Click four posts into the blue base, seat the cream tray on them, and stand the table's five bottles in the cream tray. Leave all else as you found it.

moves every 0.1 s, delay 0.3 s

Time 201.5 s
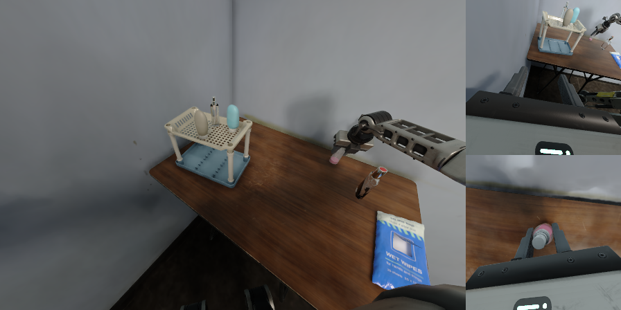C543 R612612377511592537595500470033e611549285 L376559286556538573579500439060e379504193 E489543

R498490499500499500500
R493479499500497500500
R482472498500494500500
R469471496500491500500
R461471494500488500500
R456473493500486500500
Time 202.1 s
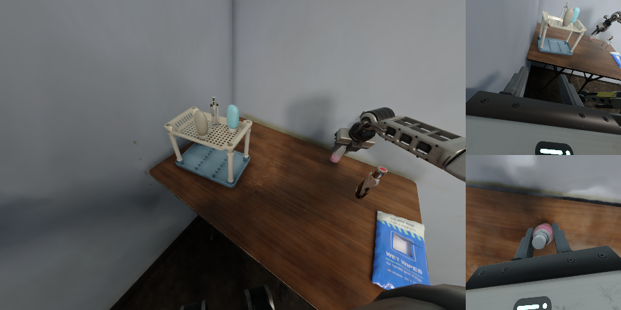C543 R610606376510592537596500473033e612547284 L376559286556538573579500439060e379504193 E489543

R454474493499485500500
R453475493499484500500
R453475494500484501500
R452475493500485501500
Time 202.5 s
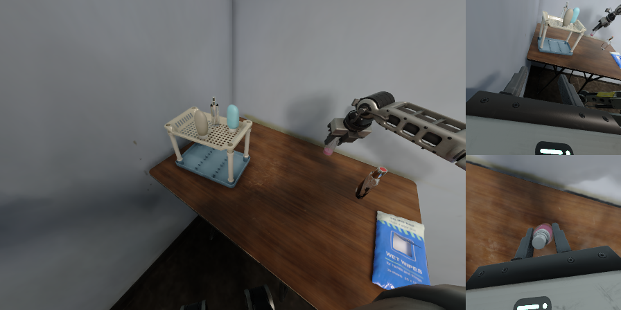C543 R592594374503592539600500492033e613544284 L376559286556538573579500439060e379504193 E489543

R452476493500485500500
R452477493500485500500
R453477493500485500500
R453477492500484500500
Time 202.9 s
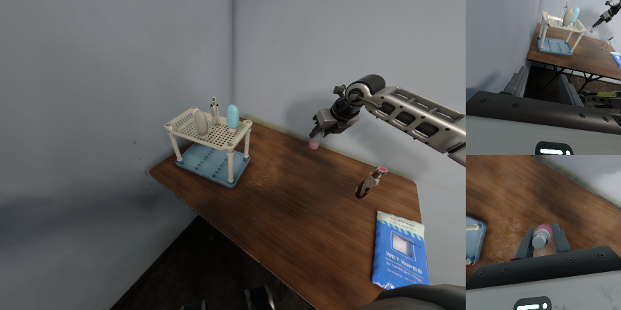C543 R571582371494592538599500515033e610544289 L376559286556538573579500439060e379504193 E489543

R452477492499484501500e483494520
R452477492499485501500e479494522
R452477492500485500500
R452478492500484500500
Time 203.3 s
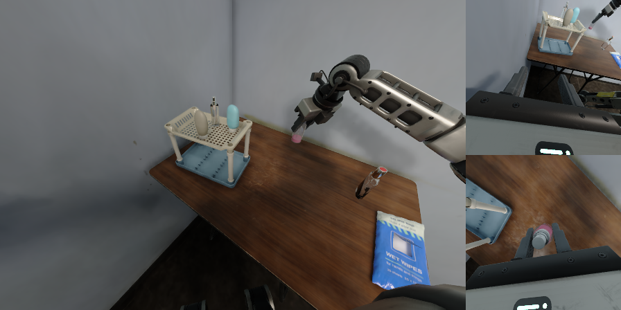C543 R550572368485592536592500538033e603543298 L376559286556538573579500439060e379504193 E489543

R452477492500484500500
R452477492500485501500
R452479492500485501500
R451482492500484500500
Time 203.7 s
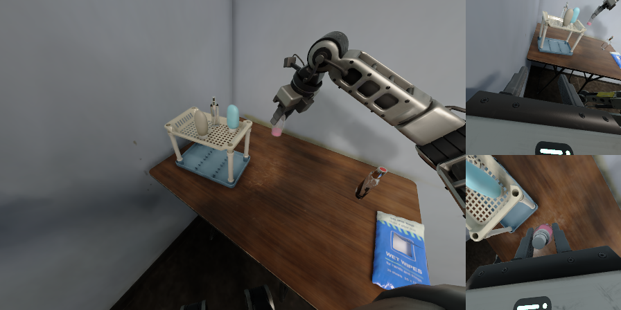C543 R529562365477592531581500559033e591541307 L376559286556538573579500439060e379504193 E489543

R450487491501483500500
R450493491500484500500
R455501492500485500500
R462508493500488501500
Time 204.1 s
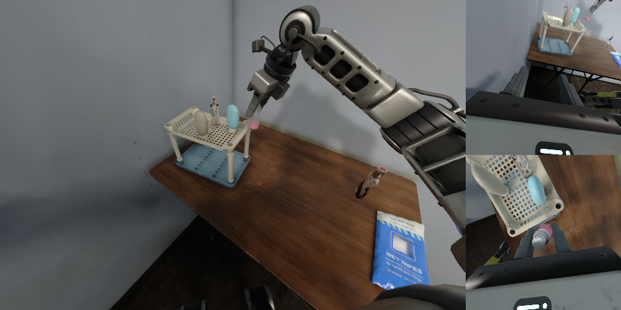C543 R508554361470592524564500577033e577537316 L376559286556538573579500439060e379504193 E489543

R476514496500492501500
R490516498
R497510499
hold
